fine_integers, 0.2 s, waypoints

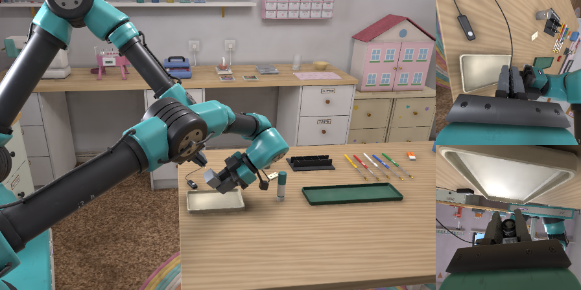R 633 111 869, -73 26 -63, -11 -96 -26, 24. L 595 172 933, 66 13 -74, 74 -26 62, 4. Camera 232 -782 1433, 37 84 -41, 92 -40 0
63307,11087,86878,-26035,-75,11623,2434,59524,17249,93342,20683,16606,9040,443

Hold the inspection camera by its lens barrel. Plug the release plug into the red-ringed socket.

63314,11072,86891,-26027,-72,11632,0,59889,16627,93342,20688,16607,9034,0
